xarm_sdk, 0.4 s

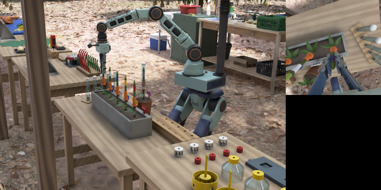R 502 -368 967, 0 1 -100, -26 -97 -1, 11. Camera 1863 1502 1550, -64 -70 -31, -74 67 1
arm.set_servo_cartesian([501.5, -368.0, 966.5, -179.3, 0.1, -14.9])
arm.set_gripper_position(68)

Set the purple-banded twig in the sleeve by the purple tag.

arm.set_servo_cartesian([501.5, -368.0, 967.6, -179.3, 0.1, -14.9])
arm.set_gripper_position(132)
